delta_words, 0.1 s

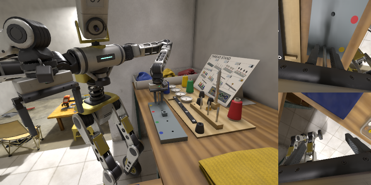R -233 170 305, 0 100 0, -61 0 -79, 110. L 94 358 765, 0 100 0, -100 0 -8, 30. Base. Camera 1208, -3 35 93, 100 9 0

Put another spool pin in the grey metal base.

L right 0 tipaway 0 B500500500
